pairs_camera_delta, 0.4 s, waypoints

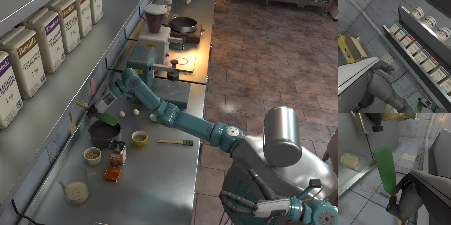R -330 -9 1249, -78 24 58, -32 64 -69, 4, tips 18 33 106, 18 59 108, 6 45 63. L 192 197 829, -64 -53 55, 77 -42 48, 96, tips 15 12 123, 21 -106 124, 4 -106 125. Camera 1227, 7 -77 -63

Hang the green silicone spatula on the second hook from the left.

R: position x=-26 y=-17 z=+1 rotation rx=+0.3 ry=+2.5 rz=+3.5 grip=-4 thumb thumb_x=+0 thumb_y=+7 thumb_z=-3 index index_x=+2 index_y=-9 index_z=-4 middle middle_x=+0 middle_y=+0 middle_z=+0 | L: position x=+0 y=+0 z=+0
